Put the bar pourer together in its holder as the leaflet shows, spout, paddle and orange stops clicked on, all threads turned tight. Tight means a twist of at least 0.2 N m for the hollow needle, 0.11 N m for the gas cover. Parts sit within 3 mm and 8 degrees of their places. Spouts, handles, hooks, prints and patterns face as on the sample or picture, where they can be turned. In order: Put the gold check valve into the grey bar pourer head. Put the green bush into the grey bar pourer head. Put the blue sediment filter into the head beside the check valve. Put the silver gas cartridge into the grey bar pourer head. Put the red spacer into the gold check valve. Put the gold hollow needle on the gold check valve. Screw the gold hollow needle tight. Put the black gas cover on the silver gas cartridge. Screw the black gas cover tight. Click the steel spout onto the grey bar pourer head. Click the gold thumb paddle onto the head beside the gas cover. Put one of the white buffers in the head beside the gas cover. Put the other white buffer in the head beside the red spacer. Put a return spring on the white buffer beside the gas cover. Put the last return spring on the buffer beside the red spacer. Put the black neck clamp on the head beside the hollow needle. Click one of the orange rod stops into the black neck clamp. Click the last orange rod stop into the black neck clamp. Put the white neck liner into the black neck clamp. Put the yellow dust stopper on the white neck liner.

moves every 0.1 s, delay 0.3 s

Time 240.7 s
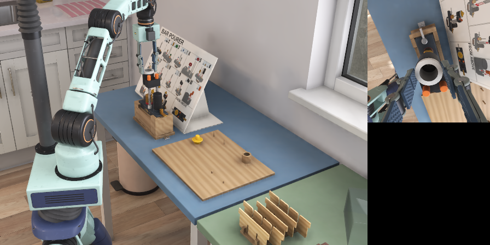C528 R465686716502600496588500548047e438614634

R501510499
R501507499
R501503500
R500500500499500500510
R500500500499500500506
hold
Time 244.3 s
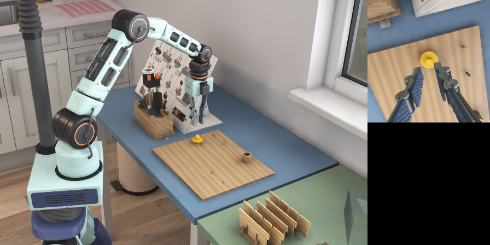C528 R517724669499600500585501552024e460610616

R500502500
hold
hold
R500505500
R500511499
R500516499
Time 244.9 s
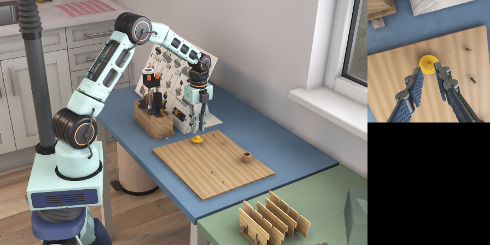C528 R517730669500600500585500552024e462613619

R500516500
R500513500
R500509500
R500504500
R500501500
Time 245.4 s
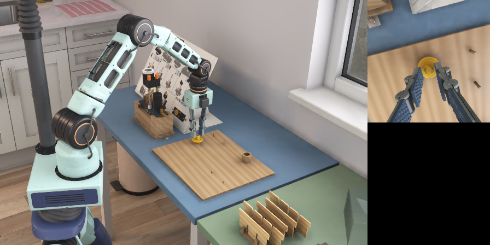C528 R517736669500600500585500552024e464615620

hold
R500500500500499500483
hold
hold
hold
hold
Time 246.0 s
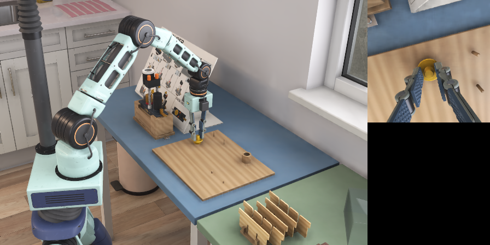C528 R517739669500600500585500553024e464616621

hold
hold
hold
R500492500
R500482500
R500470500
